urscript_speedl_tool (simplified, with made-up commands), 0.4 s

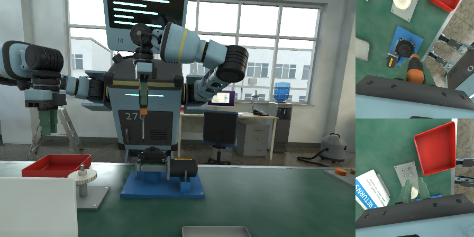R -385 131 535, 0 100 -1, -3 1 100, 19. L -118 36 627, 1 100 1, -27 -1 96, 29. Base. Camera 318, 1 15 99, 100 -4 0

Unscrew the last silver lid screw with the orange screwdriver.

right: speedl(in_tool([0.000, 0.000, 0.000, 0.00, 0.00, 0.00]), a=5)
right: rq_move(211)
left: speedl(in_tool([0.005, 0.000, 0.051, 0.00, 0.00, 0.00]), a=5)
left: rq_move(254)
set_base([0.000, 0.000, 0.000])
